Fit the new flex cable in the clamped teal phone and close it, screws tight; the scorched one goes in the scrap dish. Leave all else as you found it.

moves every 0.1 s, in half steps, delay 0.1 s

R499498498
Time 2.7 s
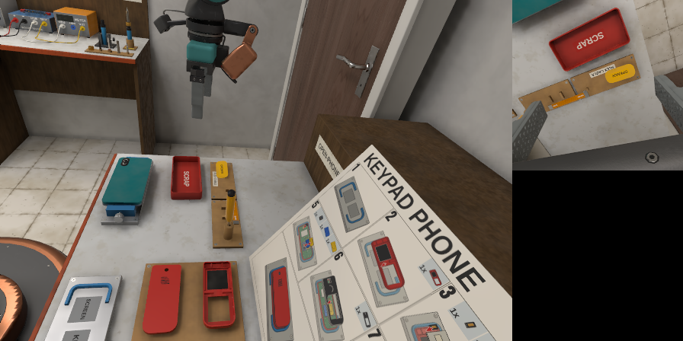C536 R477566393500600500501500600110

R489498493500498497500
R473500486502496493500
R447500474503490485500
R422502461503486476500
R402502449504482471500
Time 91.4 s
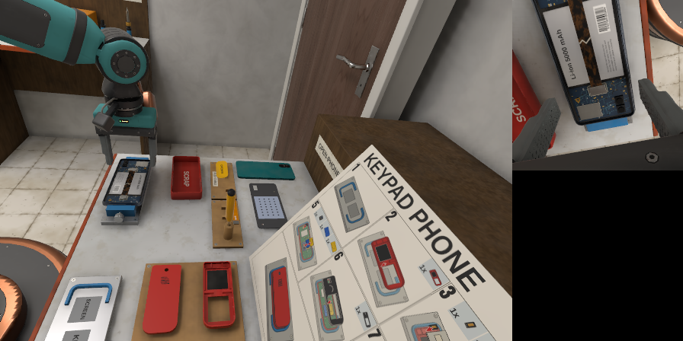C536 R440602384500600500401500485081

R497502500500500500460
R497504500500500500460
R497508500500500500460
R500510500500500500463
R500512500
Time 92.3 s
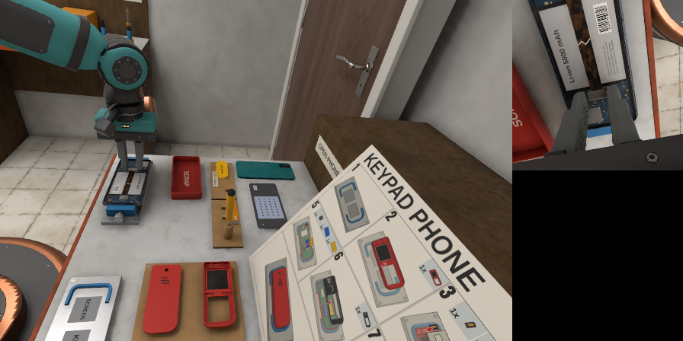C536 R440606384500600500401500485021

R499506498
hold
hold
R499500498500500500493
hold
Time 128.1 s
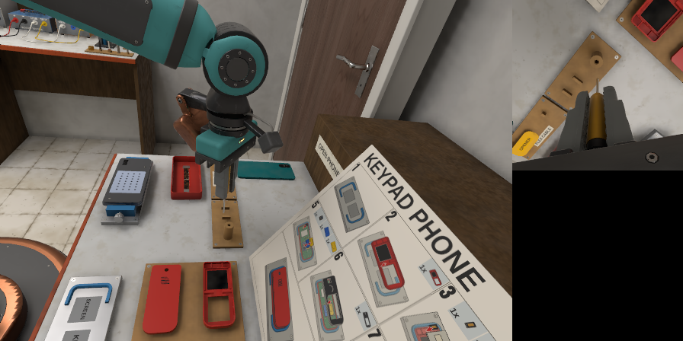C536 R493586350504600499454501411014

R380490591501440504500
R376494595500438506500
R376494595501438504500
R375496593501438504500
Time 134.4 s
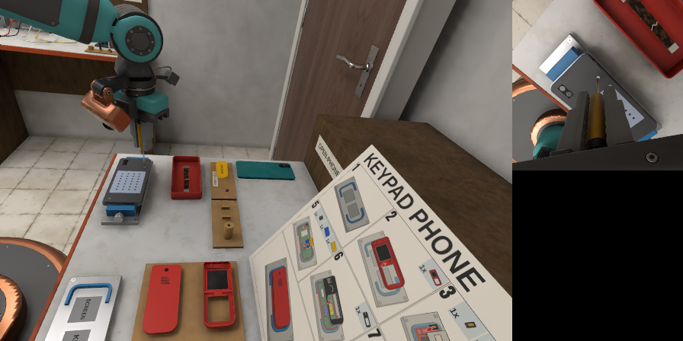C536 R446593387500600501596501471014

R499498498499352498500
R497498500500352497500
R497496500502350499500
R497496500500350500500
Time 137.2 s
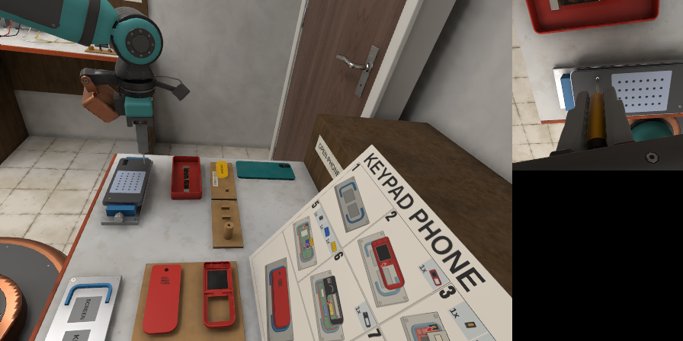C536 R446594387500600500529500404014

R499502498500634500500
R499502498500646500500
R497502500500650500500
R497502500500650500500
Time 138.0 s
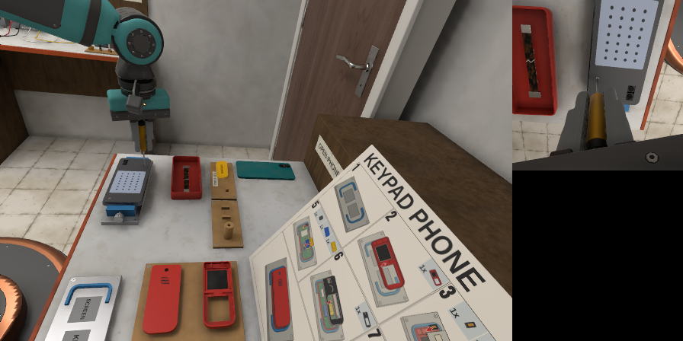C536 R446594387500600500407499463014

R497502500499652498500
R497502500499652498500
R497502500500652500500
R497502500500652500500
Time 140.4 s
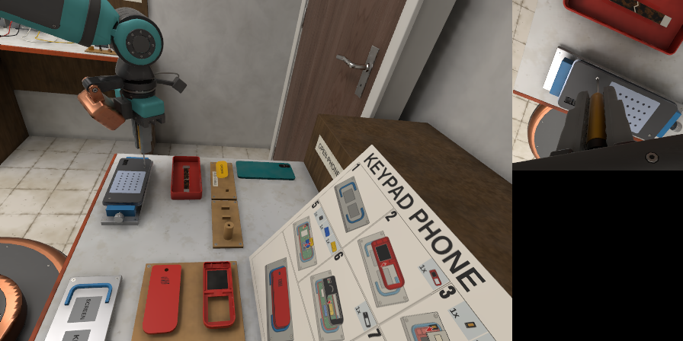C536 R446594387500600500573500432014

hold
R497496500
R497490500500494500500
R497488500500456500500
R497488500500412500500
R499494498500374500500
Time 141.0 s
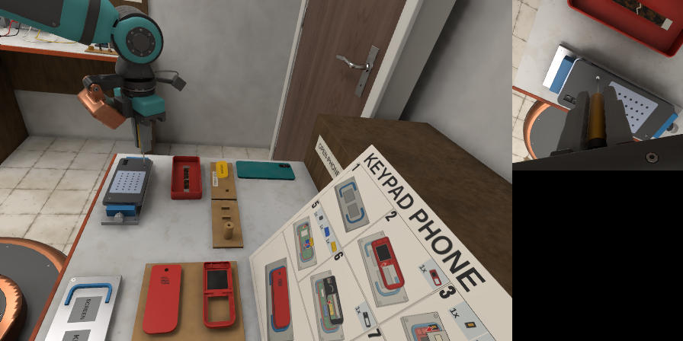C536 R446593387500600500580500440014

R499496498500358500500
R499498498502352499500
R497498500502352499500
R497498500502352499500
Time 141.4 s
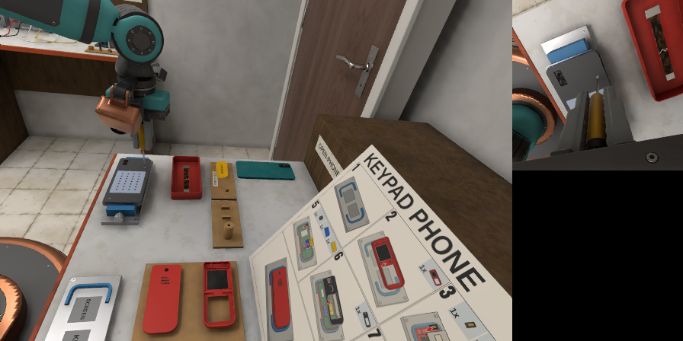C536 R446593387499600500599501511014

R497498500499352498500
R499498498499352498500
R499498498500350500500
R499498498500350500500
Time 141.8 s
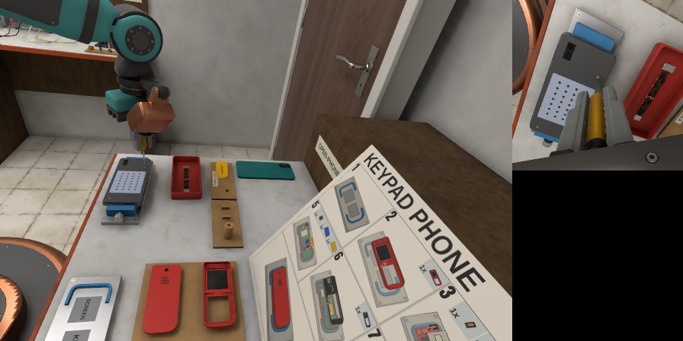C536 R446593387500600500561500579014

R499498498500350500500
R499498498502350499500
R499496498502352499500
R499496498500352500500
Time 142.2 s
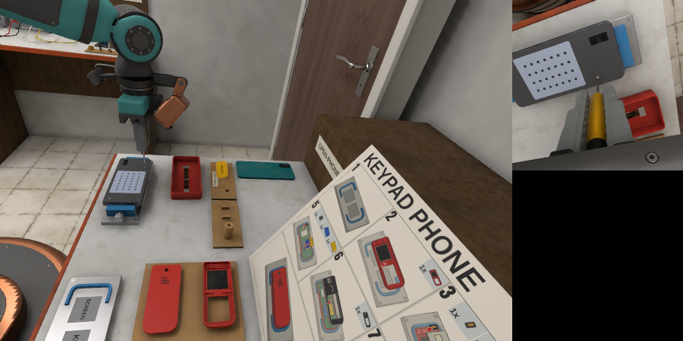C536 R446593387500600500484500599014

R497496500500352500500
R497498500500350500500
R497498500500350500500
R499498498500350500500
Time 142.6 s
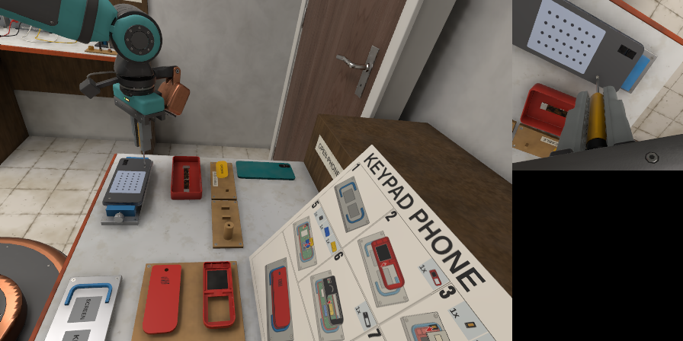C536 R446593387500600500417500556014

R499498498500350500500
R500498500500350500500
R500498500500350500500
R500498500500352500500
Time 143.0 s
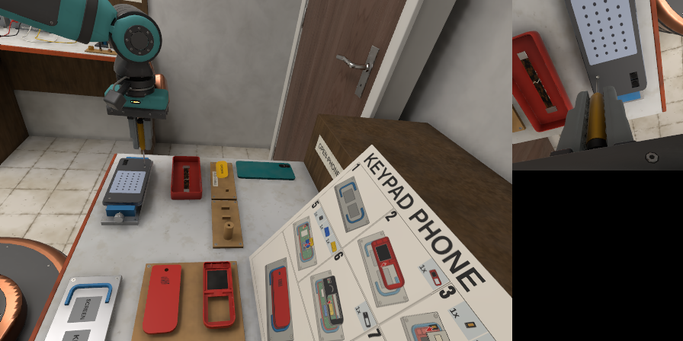C536 R446593387500600500402501478014

R499498498498352501500
R499498498498352501500
R497498500498350501500
R497498500500350500500
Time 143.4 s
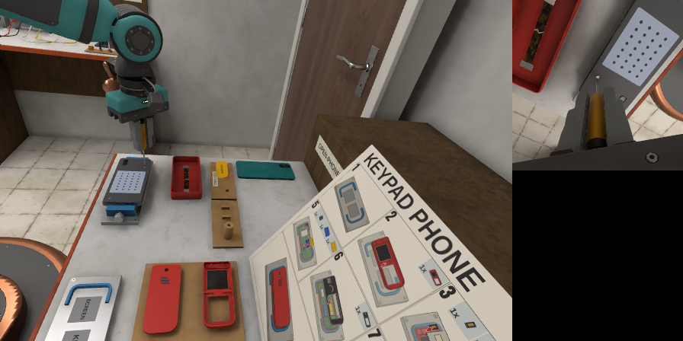C536 R446593387500600500448500415014

R497498500500350500500
R499500498500370500500
R499508498500414500500
R500512500500476500500
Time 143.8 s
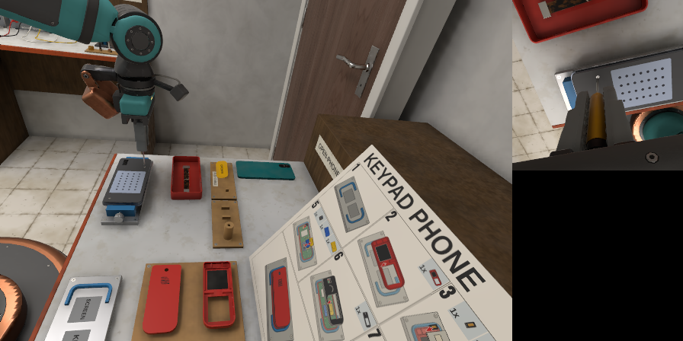C536 R446593387500600500523500403014

R499510498500548500500
R497504500500600500500
R499504498500632500500
R499504498500646500500
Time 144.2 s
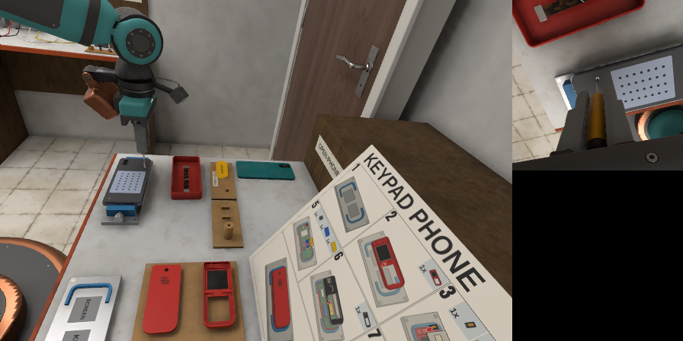C536 R446594387500600500501500400014

R499504498500650500500
R497504500500652500500
R497504500499652498500
R497504500499652498500
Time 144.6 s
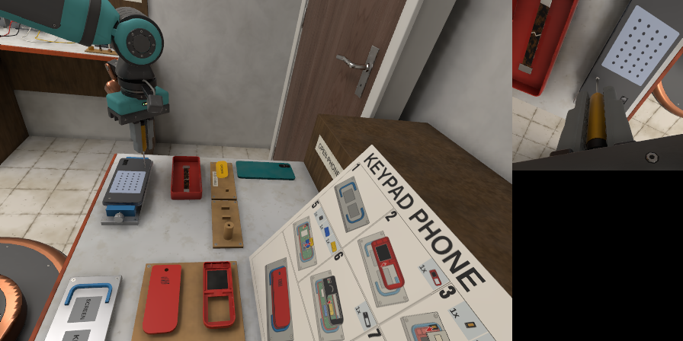C536 R446594387500600500429499429014

R497504500500652500500
R497504500502652499500
R497504500502652499500
R497504500499652498500
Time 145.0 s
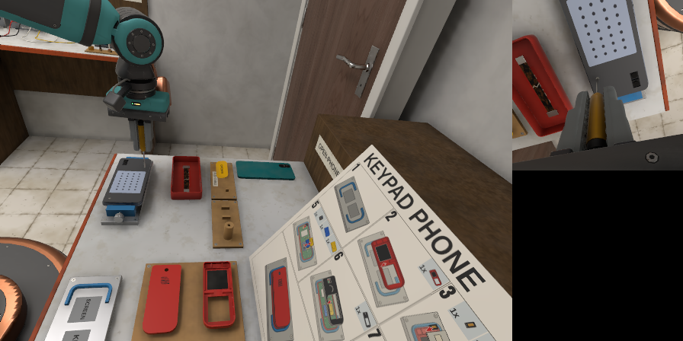C536 R446594387500600500400500503014

R497504500500652500500
R497504500500652500500
R497504500500652500500
R497504500499650498500
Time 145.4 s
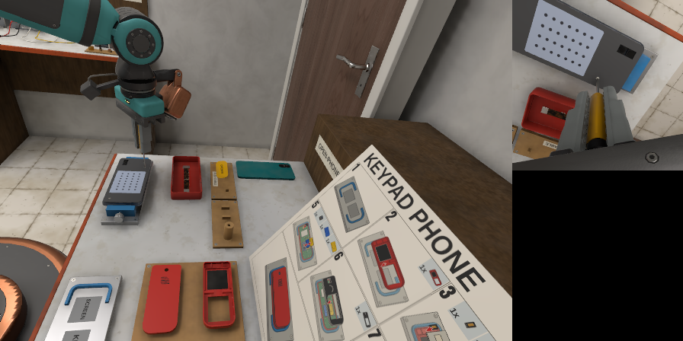C536 R446594387500600500434500575014

R498504501499650498500
R500504500500652500500
R500504500500652500500
R500504500500652500500
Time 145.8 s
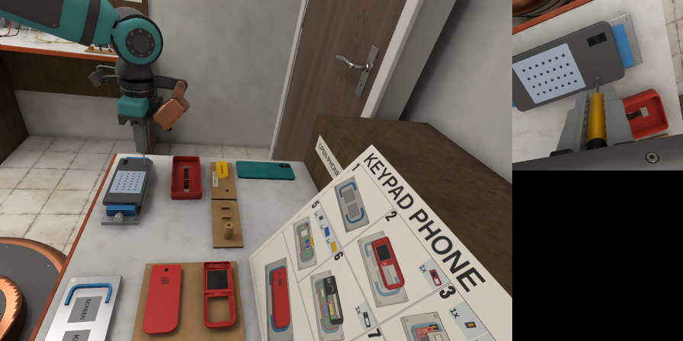C536 R446594387500600500508500600014

R497504500499652498500
R497504500499652498500
R499504498499652498500
R499504498500652500500
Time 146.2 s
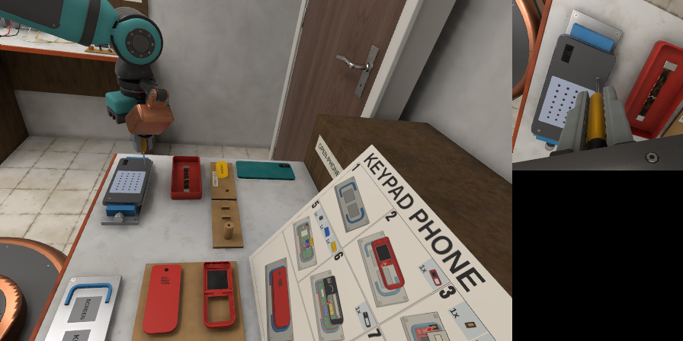C536 R446594387500600500578500562014

R500504500500652500500
R499504498500652500500
R499504498500652500500
R499504498500648500500
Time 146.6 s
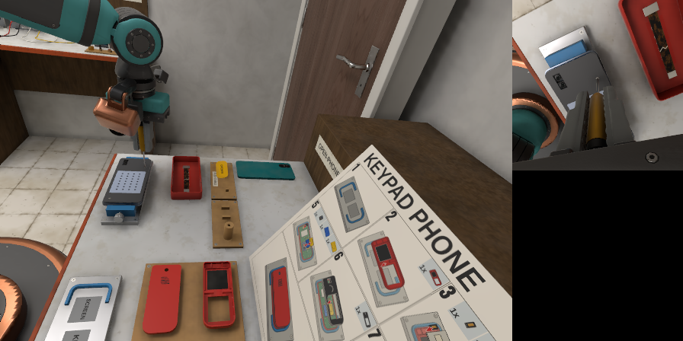C536 R446594387500600500599500486014

R499504498500614500500
R499504498500570500500
hold
hold
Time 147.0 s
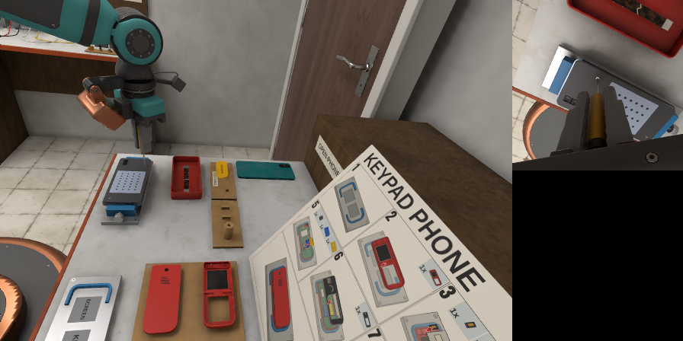C536 R446594387500600500575500434014

hold
hold
R497496500
R497490500500494500500
R497490500500456500500
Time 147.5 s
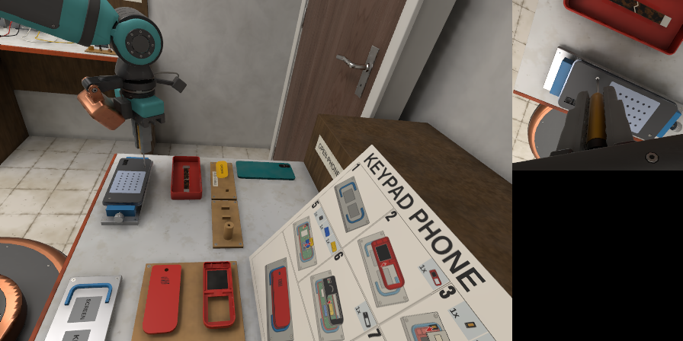C536 R446594387500600500574500432014

R497490500500412500500
R499494498500376500500
R500496500499360498500
R500496500499354498500
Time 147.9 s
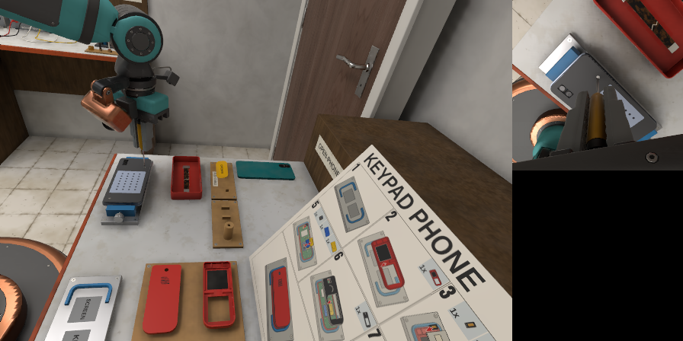C536 R446593387499600500596501471014

R497498500499352498500
R497498500500350500500
R497498500500350500500
R499498498500350500500
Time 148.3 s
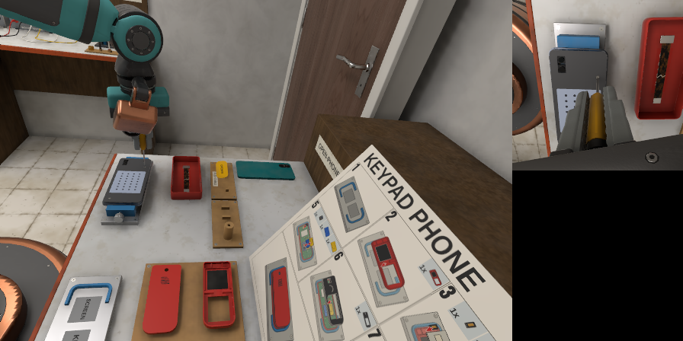C536 R446593387500600500587500549014

R499498498502352499500
R499498498502352499500
R499498498500352500500
R499496498500350500500
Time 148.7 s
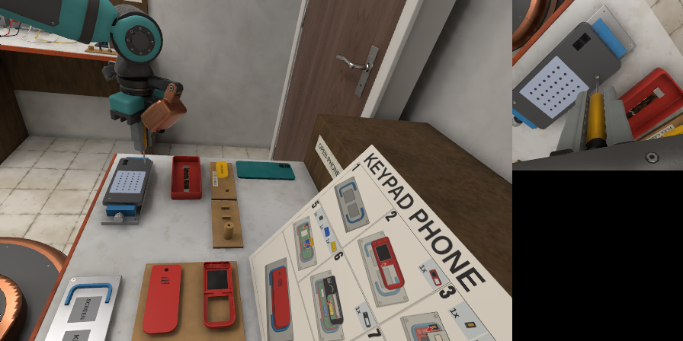C536 R446593387500600500524500597014

R499498498500350500500
R499498498500350500500
R497498500500350500500
R497498500500350500500
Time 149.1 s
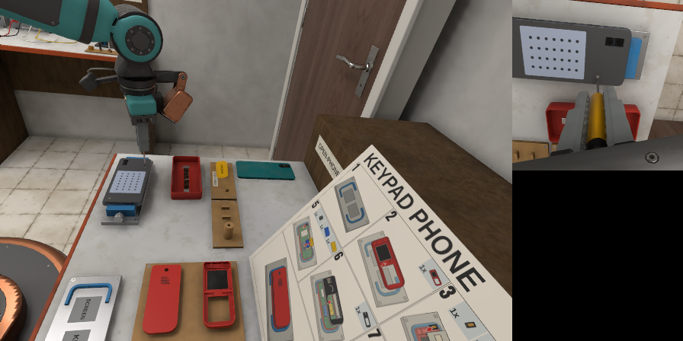C536 R446593387500600500446500584014

R497496500500350500500
R499498498501352502500
R499498498501352502500
R499498498501352502500
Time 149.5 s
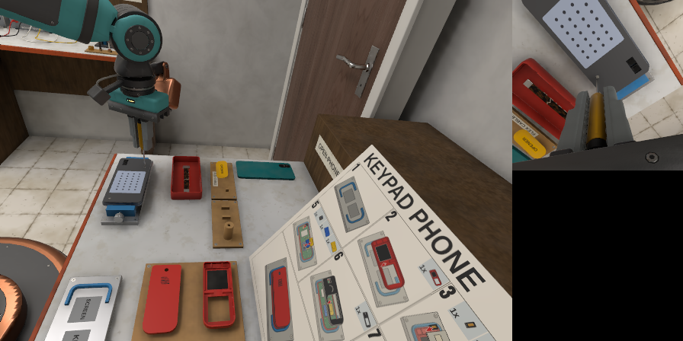C536 R446593387500600500402500519014

R499498498500350500500
R499498498500350500500
R499498498500350500500
R499498498500350500500
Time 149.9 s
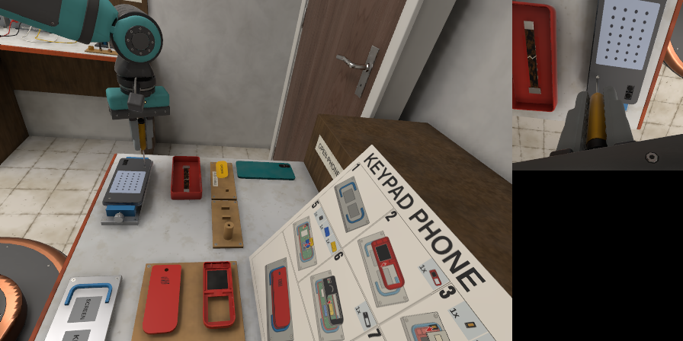C536 R446593387500600500419500442014

R500496500500350500500
R498496501500350500500
R498498501500352500500
R497502500500372500500
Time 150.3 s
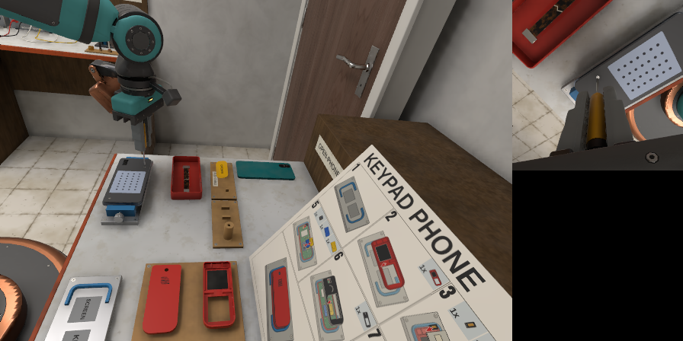C536 R446593387500600500487500401014

R499510498500414500500
R499512498
hold
hold
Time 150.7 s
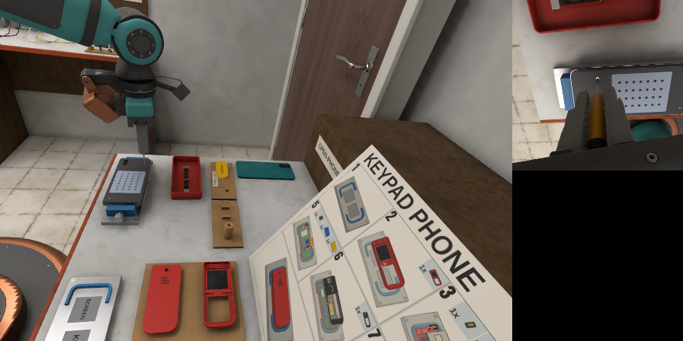C536 R446594387499600500533500406014

hold
hold
R497504500500546500500
R497504500499590498500
R497504500499630498500
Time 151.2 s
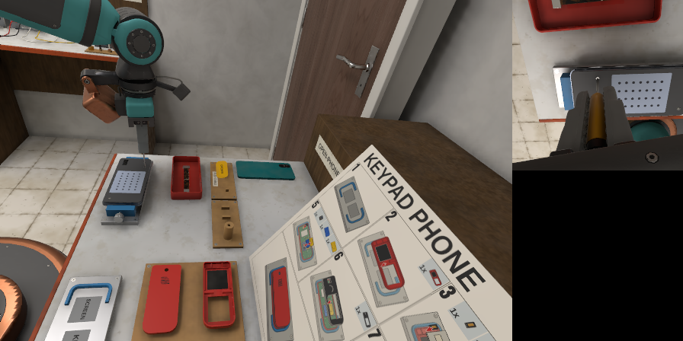C536 R446594387499600500531500405014

R499504498500644500500
R499504498502650499500
R499504498502650499500
R497504500500652500500
